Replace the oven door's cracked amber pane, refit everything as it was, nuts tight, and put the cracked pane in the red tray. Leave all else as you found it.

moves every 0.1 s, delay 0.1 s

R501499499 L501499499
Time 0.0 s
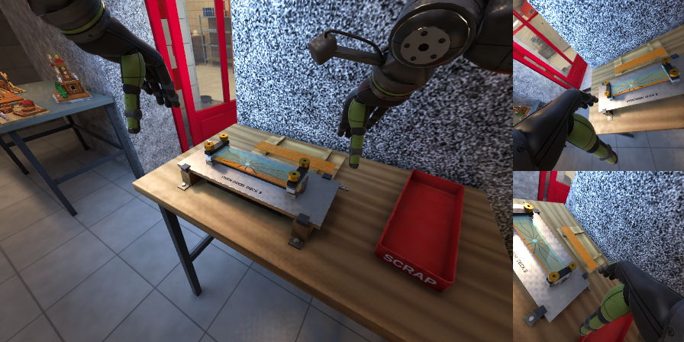C537 R544551341500600499519501598096t515488623i521606624m504606625r487607622l472604602e598507269 L454533342501600500481500402096t515512623i521394624m504394625r487393622l472396602e389524292

B501503498
B505510493
R499499499 L499499499 B511519486
B517529479
B521538472
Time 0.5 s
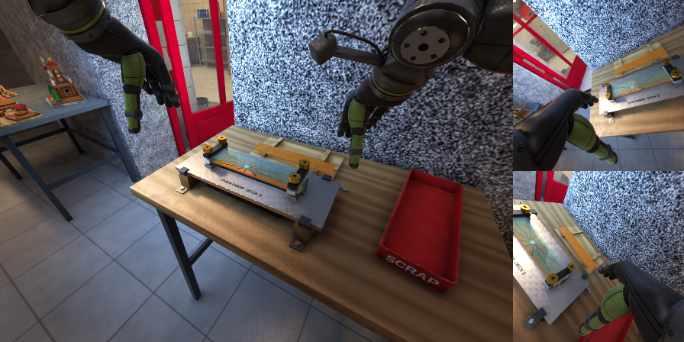C536 R543550342500600500519500598096t515488623i521606624m504606625r487607622l472604602e597507270 L454532342500600501481501402096t515512623i521394624m504394625r487393622l472396602e388524294

B525544467
B528549464
B531553461
B533556458
B533557457
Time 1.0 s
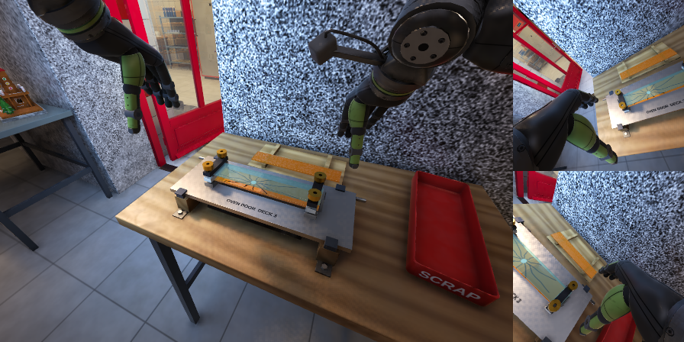C536 R544550341500600499519501598096t515488623i521606624m504606625r487607622l472604602e600507269 L455532342501600500481500402096t515512623i521394624m504394625r487393622l472396602e391524289

B532556458
B531553461
B528548464
B525543468
B521536473
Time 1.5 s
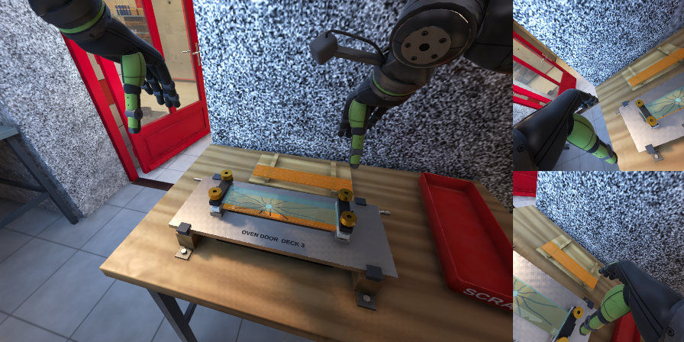C537 R544551341501600499519501598096t515488623i521606624m504606625r487607622l472604602e601507268 L455533342501600500481500402096t515512623i521394624m504394625r487393622l472396602e391524289

B516528479
B510519486
B505510493
hold
hold
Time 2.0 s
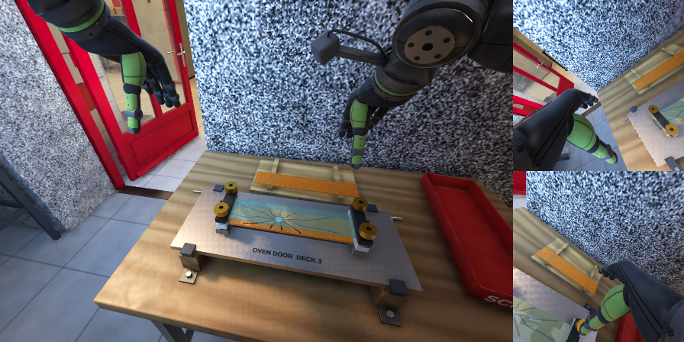C537 R544551341501600499519501598096t515488623i521606624m504606625r487607622l472604602e599507267 L455533341501600500481500402096t515512623i521394624m504394625r487393622l472396602e390523292

hold
hold
hold
hold
hold
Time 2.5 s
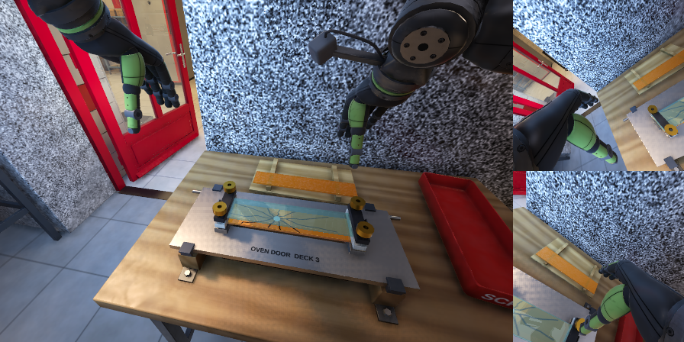C537 R544551341501600499519501598096t515488623i521606624m504606625r487607622l472604602e598507269 L454533342501600500481500402096t515512623i521394624m504394625r487393622l472396602e389524292

hold
hold
R501499499 Lr500503501
Li501500500m501500500r500525500l501510505
Li502500500m502500500r501555484l504540505
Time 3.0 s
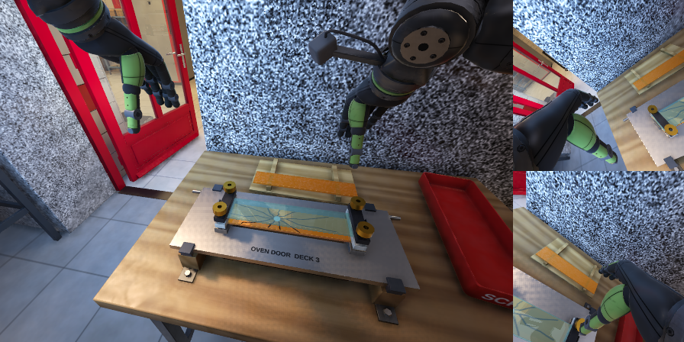C537 R544551341501600499519501598096t515488623i521606624m504606625r487607622l472604602e598507269 L454532342501600500481500402096t515512623i521394624m504394625r488395622l472396602e389524292

Lr502560458l507562484
Li502500500r502539446l506553457
Lr501514461l503526455
Ll500503472
Lr501500495l500500493
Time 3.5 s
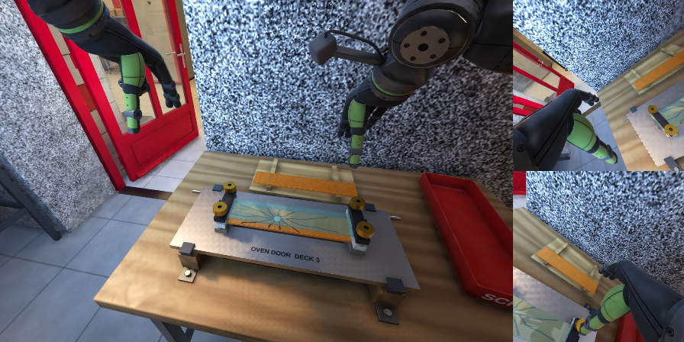C537 R544551341501600499519501598096t515488623i521606624m504606625r487607622l472604602e598507269 L455532342501600500481500402096t515512623i524395624m506394625r489460569l479462566e389524292

Ll501500498
Rr500498500 Ll501500498
Ri501500500m501500500r500475500l501490505
Ri502500500m502500500r501445484l504460505
Rr502440459l507438484
Ri502500500r503461446l506447457
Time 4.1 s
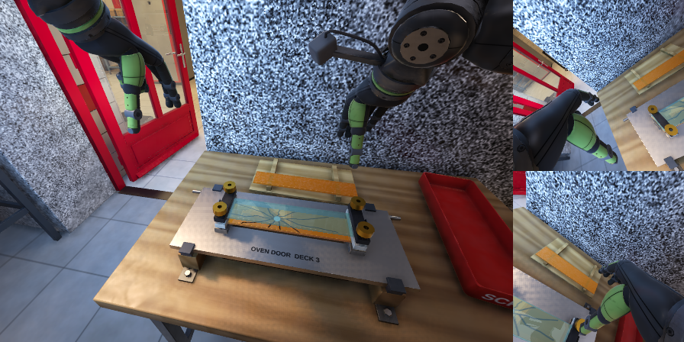C537 R544551341501600499519501598096t515488623i522605624m505606625r488580621l473591608e598507269 L455533342501600500481500402096t515512623i524395624m506394625r491460566l479461560e389524292

Rr502486464l503474455
Rl500497472
Rr500500498l500500493
R501500498500501500500t500506501i500491501m500493500r500500496l500501496 L501500499500501500500t500494501i500509501m500507500
R501503497500507500500t500512501i500485501m500488500 L504505499500507500500t500488501i500515501m500512500
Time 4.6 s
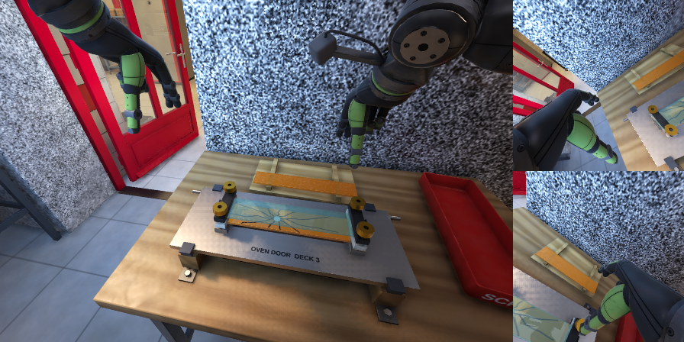C537 R544551341501600499519501598096t515488623i524605624m506606625r490540570l478538562e598507269 L455533342501600500481500402096t515512623i524395624m506394625r491460566l479461560e389524293

R502507495500515500500t500513501i500486501m500488500r500500497 L508511498500515500500t500487501i500514500m500512500
R504513492500526500500t500513500i500489500m500488500 L513519498500526500500t500487500i500511500m500512500
R505518489500537500500t500512500i500489500m500488500e477487506 L519527498500537500500t500488500i500512500m500512500
R506522488500545500500t500513500i500490500m500488500e469487510 L522534499500545500500t500487500i500506500m500512500
R507523487500549500500t500506500i500496500m501495500e467492515 L524537499500549499500t500494500i500505500m500505500
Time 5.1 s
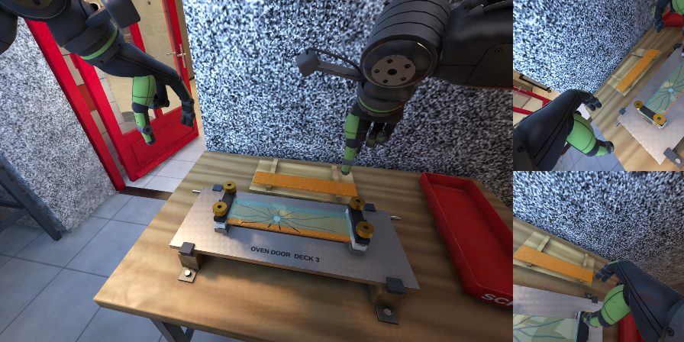C537 R545558338500600499562501579063t515507624i524584626m506587625r490540566l478539559e588502272 L461543342500600500438500421063t515493624i524417625m506413625r491460566l479461560e386533295

R508523487500550500500t500504500i500497500m501495500e469497518 L525539499500550499500t500496500i500503500m500505500
R508522486500550500500t500505500i500496500e472502519 L526538499500550499500t500495500i500504500l500500499
R508517486500549500500t501524496i499487498m499488497r500500498l501500498e476505517 L526534499500550499500t501476496i499513498m500512497r500500498l500500498
R508512487500546500500t500511499i499494499m499494499r500500499l501500500e482507514 L526529498500550499500t500489499i499506499m500506499r499500500l500500499
R506505490500537500500t500495500i500504500m500501500r499500500e488505510 L525521498501548500500t500505500i500497500m500499500
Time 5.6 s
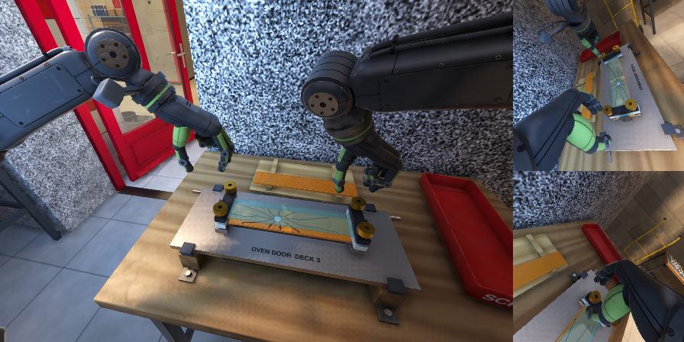C537 R549569331500600499600500505043t515519624i524576625m506578625r490540566l478539559e577502279 L474562342500600499400500494044t515481624i524423625m506422625r491460565l479461559e393542304

R504502492500526500500r500500501 L522512498501543500500r500500501l500500501
R503502495500514500500 L517505498500533500500r500500501
R502503497500505500500 L511502499500522500500
L505501499501510500500
L501502499501503500500
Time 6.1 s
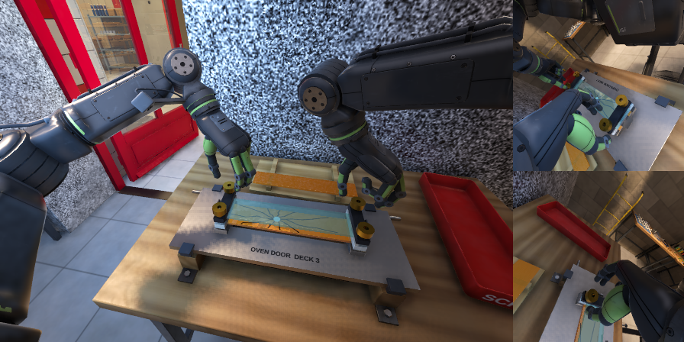C537 R551571328500600500593499463050t515514624i524579625m506579625r490540566l479539559e573504282 L483569341500600499420501560050t515486624i524421625m506421625r490460566l478461560e410545317

hold
L500500499
hold
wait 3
L501498498
R501498498 L501497497
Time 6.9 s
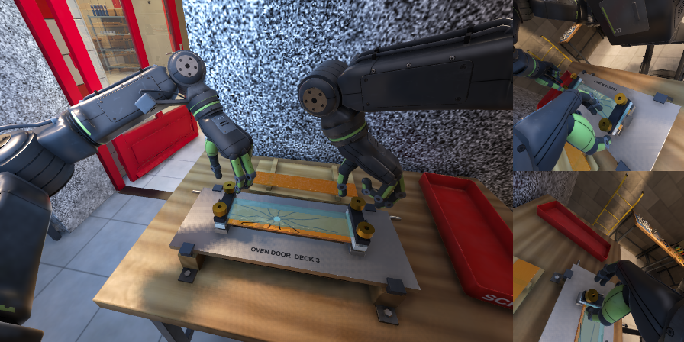C537 R551571328500600500593499464050t515514624i524580625m506579625r490540566l479539559e573504282 L484570341500600500422500563050t515486624i524421625m506421625r490460566l478461560e411546318

hold
hold
L501499499
Rt500502500i500499500m500499500 Lt500498500i500501500
R500504499t500513500i500488500m500489500 L500504500t500487500i500512500m500511500
R500511499501500501500 L500511501
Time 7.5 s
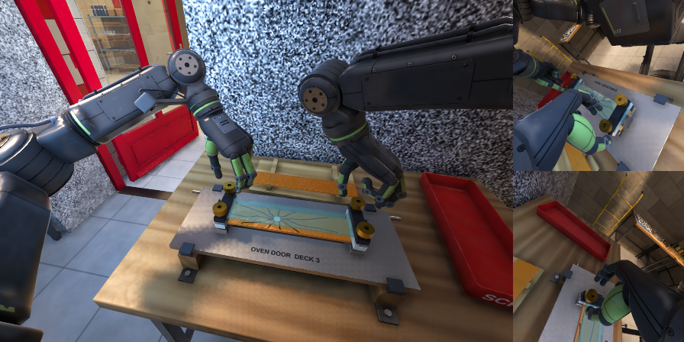C537 R551571328500600500593500464049t515515624i524579625m506579625r490540566l479539559e573504282 L484570341500600500422500562049t515485624i524421625m506421625r490460566l478461560e411546318

R500511499t500511500i500488500m500489500 L500512501t500489500i500512500m500511500e499502500
R501507499t500509500i500492500m500489500 L500507500t500491500i500510500m500511500e498501499
R501502499500499500500t500507500m500496500 L500502499500498500500t500498500i500501500m500501500
R501500498500497500500t500497500i500495500m500495500 L500500499500496500500t501488496i499505498m500505498r500499498l501499498
R500500498500483500500t500507498i499496499m500497499r500500499 L500500499500482500500t502477491i498510496m500508495r500500497
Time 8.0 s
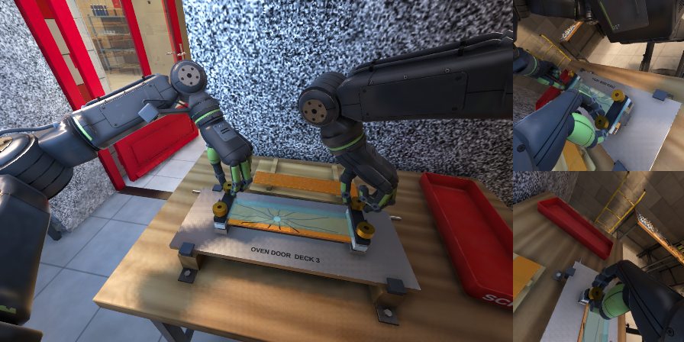C537 R551575328500600500593500464022t515528625i524564626m507564626r490540566l479539559e574506283 L484574342500600500421500562022t515472625i524435626m506436625r490460566l478461560e410547317

R501500499500462500500t501521493i498490497m499491496r500500497l500500498 L501499499500462500500t502481494i499510497m500508497l501500497
R500498499501449500500t503534486i498485494m499487493e524493482 L501498498500450500500t503481494i498510497m500507497r500500497l501500497e466492477
R501498498501447499500t503533486i498484494m499486493r500500497l501500497 L501498498500447500500r500500497
R501498498501449499500t502533486i498482493m500484493r500500497 L502498498500449500500t503479493i498513497m500510497r500500497l500500498e478484479
R502497499500452500500r500500497l501501498 L502498498500452500500t504476491i498515496m500512496r500500497l500500498
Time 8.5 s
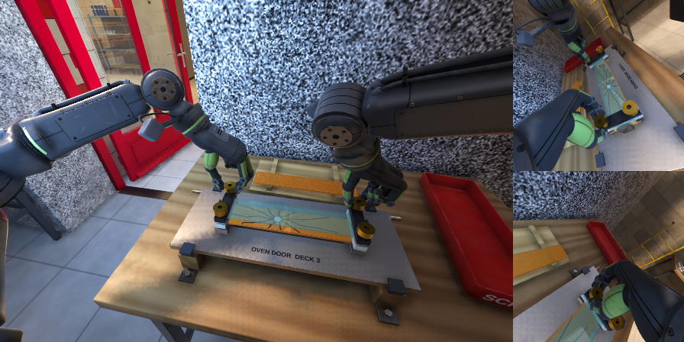C537 R551576328500600500595500532018t517530624i524563625m506563625r490540563l479539557e584504276 L483574342500600500400500497019t514470623i524435625m506436624r490460562l479461556e397545308

R502497499500454500500r500500497l500500498e540512477 L502499498500453500500t505472489i498516495m500513495l500500498
R502497499501454500500r500500497l500500498 L502499499500454500500t506468487i497517494m499514494r500499497l500499498
R502497499501454500500e540521476 L501499499500454500500t506468486i497516494l500499498e510478502
R502497500500454500500m498483492r500501497l500501498 L502499499500453501500r500499498
R502497500500453500500 L501499499500452501500r500499498l500499499
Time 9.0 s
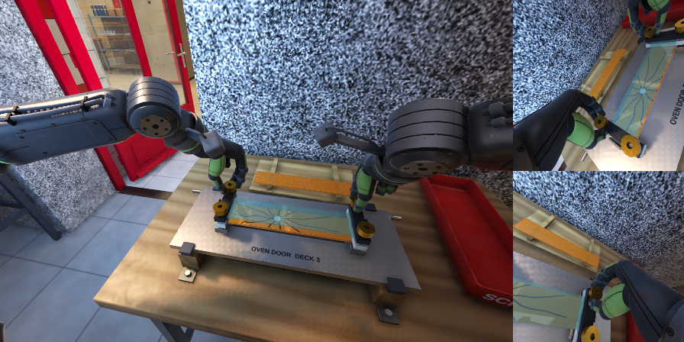C537 R551576328500600500534500594018t516530624i526562625m508564625r491540559l479540554e606511264 L483574342501600500439500421018t514470624i524437625m505438624r490459558l479460553e394535304

R502497499501454501500e529529481 L501499499500452501500e535475514
R502497499501456501500r499501499l500501498 L501499500500454501500e540473513
R502497500500457501500 L501499500500456501500r499498499l500499499e542474511
R502497500500457501500e513537507 L501499500500456501500
R501497500500457501500r500502499e509545516 L501499500499456502500e545477506
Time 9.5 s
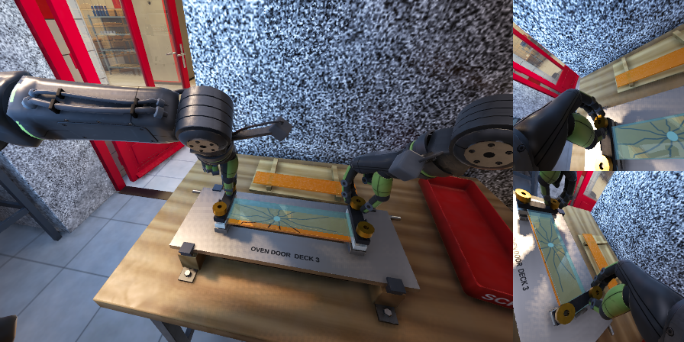C537 R550576328501600499451501587018t516530624i526562625m507564625r490541557l478541551e619525257 L483574342501600500521500402018t514470624i524437625m505438624r490458556l478459551e411521310

R502497500500455501500e501543523 L500499500499454502500e548470498
R502498499499450500500 L500499500500449501500e551468492
R501498499499446500500 L499499500500445501500t508468487i497516494e552473491
R501498499499445500500 L499499500500444501500e545488497
R500498499499453501500 L500499500500452501500
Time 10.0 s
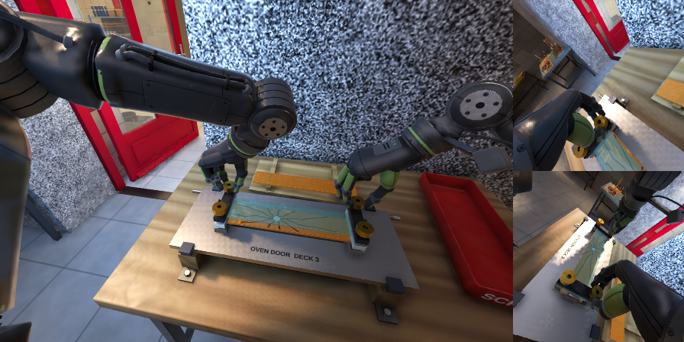C537 R550576328501600500401501515018t516531624i526563625m507565625r490543556l478541551e617543270 L483574342501600501590500456018t514470624i524437625m505438624r490457556l478458551e436507308

R500498499499474501500t504531487i495482493m498481491 L500499500499474500500
L499499500499492500500
hold
hold
R500498499499502499500t503519493i499489496m500488495 L500499500499502500500t505480493i498510497m501508497
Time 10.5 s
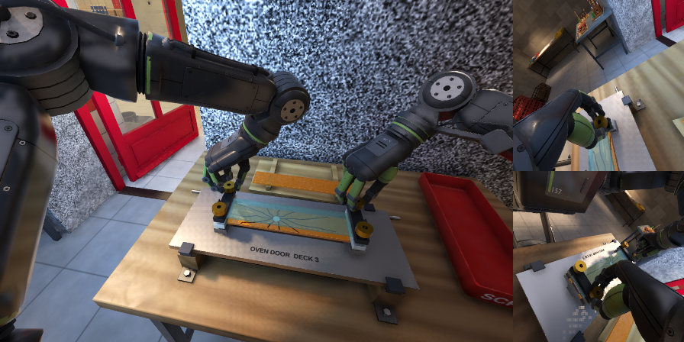C537 R550576328500600500404500472018t515531624i523563625m506565625r490543556l478541551e611545279 L483574342500600501600500499018t514470624i524437625m505438624r490457556l478458551e444507309

R500498499499508499500t501503499i500498499m500498499 L500499500499507500500t501497499i500502499m500501499
R501498500499527500500t500498500i500502500m500502500 L499499500499526500500t500502500i500498500m500498500e489495495
R501498500499546500500t500497500i500504500m500504500 L500499500499545500500t500503500i500496500m499496500
R501498499500553500500t500496500i499504500m500504500 L500499499500553500500t501503500m500496500
R500498500500553501500e517485467 L500499498500553500500t500502500i500498500e461499492
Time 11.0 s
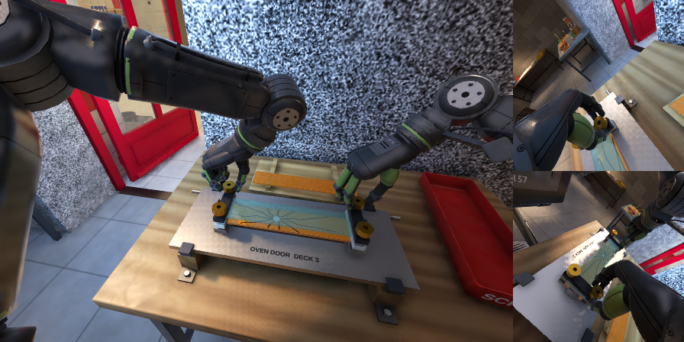C537 R550575328501600500400501509023t515529624i524567626m506568626r490543556l478541551e616544271 L483574342500600500593500463023t514473624i524435625m505435625r490457556l478458551e438506307

R499498500500551501500 L499499498499550500500m501500500
R498498499500547501500m500499500 L499499498499546500500t500501500m501500500r500502502l500501502
R498499499500545501500i500499500 L499499499500544499500i500499500r500501504l500501503e457514493
R499499499500544501500i500498500 L499499499500543499500m501499500r500502507l501502506
R499499499499544500500i500499500m500499500e488476507 L499499499500544499500m501499501l501501503
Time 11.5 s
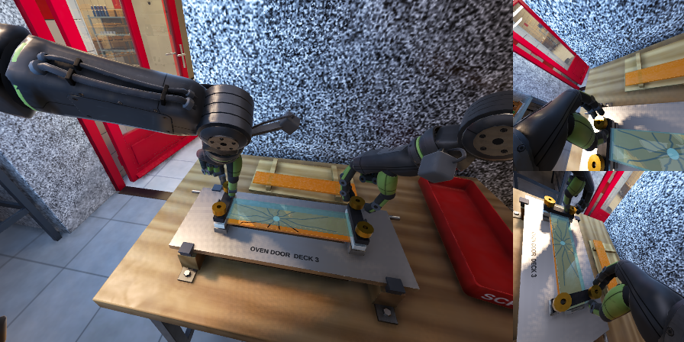C537 R551576328500600500454500589029t515526624i523569626m506569626r490543556l478541551e620534260 L484574342500600500517500402027t514475624i524433625m506433624r490458558l478459553e411511303

R498499500499546500500 L499500499500545499500r500500504l501502504
R498499500500548500500 L499499499500546500500m500499501r500500502l501501503
R499499499500547500500r500498504l500500503 L499499499500546500500r500500502e472526493
R499499499500545500500r500499504l500499503e468476524 L499499500500544499500t501500501r500500502
R499499499500543500500r500498507l501498506e464474522 L500499500500543499500r500500502l500500501e487528503
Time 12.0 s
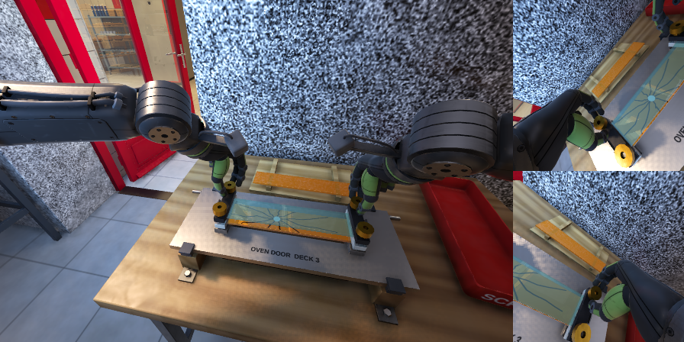C537 R551575328500600500530500595028t515526624i523568626m506569626r490542557l478541551e611523268 L484574342500600500444500417029t514475624i524432625m506432625r490459564l479461558e396523300

R499499499499544500500t500499501l500499503 L500499499500544500500r500501501e494538513
R500499499499546501500r500500504e463484522 L500499499500546500500r500501501e503542520
R500500499499548500500r500500502l500500502e458480517 L500500500500549500500e513537523
R500500499500552500500r500500502e452475511 L500500500500552500500
R500499498500554500500e452478509 L500499498500554500500
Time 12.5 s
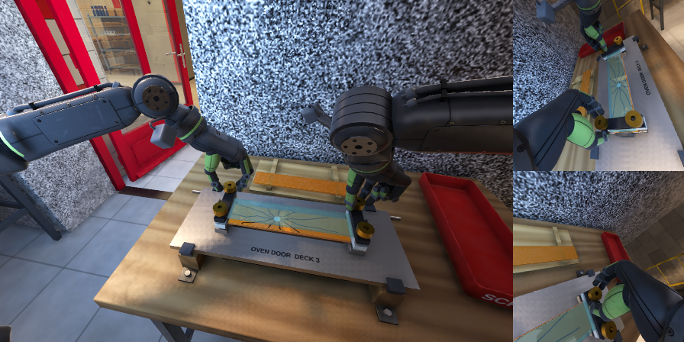C537 R551575328500600499595500530029t515525625i523568626m506568626r490541564l478540557e585508280 L483574342500600499400500499029t515475625i524432625m506432626r490460566l478461559e398544310

R500498498500555500500r500500502l500500502e461491511 L501498498501555499500
R501499499500540500500 L502499499500541499500
R501500499500518500500 L502500499500519500500
hold
Rl501499500 L500498498
